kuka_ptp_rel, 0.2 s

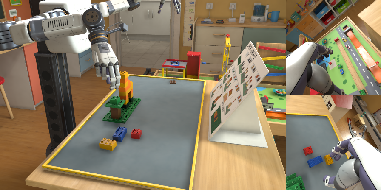R joints 105 88 -96 107 -121 85 -111, 484 -551 191, 0 1 -100, 63 -78 -1, 45, tips 15 17 125, 23 77 125, 6 76 126, -10 40 66, -22 40 59. L joints 101 62 -68 107 78 -92 42, 538 301 338, 0 0 -100, -100 0 0, 96, tips 15 12 123, 21 -106 124, 4 -106 125, -13 -107 122, -28 -104 102. Torso joints 616. Camera 807 -1339 517, -24 88 -40, 97 25 -1

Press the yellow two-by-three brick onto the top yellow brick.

R: PTP_REL {A1 1.43, A2 -3.63, A3 -8.03, A4 -7.50, A5 -2.34, A6 1.38, A7 13.18}
R: GRIP(45.0)
R: SET_little({little_x 0.9, little_y -1.0, little_z 0.8})
L: PTP_REL {A1 0.02, A2 0.09, A3 -0.08, A4 0.04, A5 0.02, A6 0.09, A7 -0.01}
